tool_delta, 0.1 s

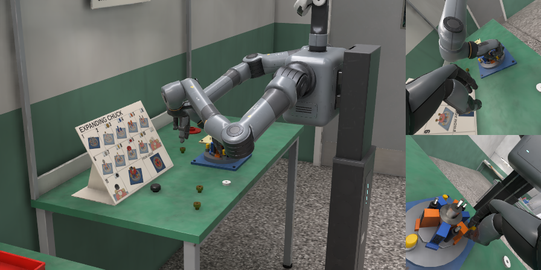R 85 746 2120, 13 99 0, 99 -13 -7, 5, tips 17 36 123, 24 57 125, 6 57 124, -14 43 56. L -74 640 1971, 0 100 0, -14 0 -99, 26, tips 16 -25 124, 25 -68 125, 6 -68 125, -13 -40 67. Base. Camera 813, 0 31 95, 100 0 0

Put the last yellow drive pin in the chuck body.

R500500506500500500495t501514495i499492497m500494497r500500500 L500500500500500500499t500500500i500500500m500499499r500500500 B500500500
